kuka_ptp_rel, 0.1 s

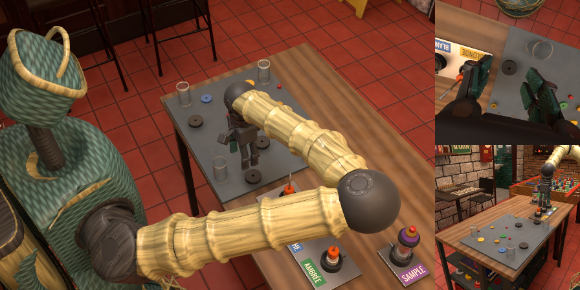R joints 121 42 67 132 -74 -74 97, 520 -88 1017, 0 0 -100, 24 97 0, 62. Torso joints 624. Base. Camera -52 -792 2124, 37 54 -76, 77 -63 -7

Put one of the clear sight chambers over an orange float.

PTP_REL {A1 -0.82, A2 -2.50, A3 0.21, A4 0.21, A5 -0.77, A6 1.15, A7 2.69}
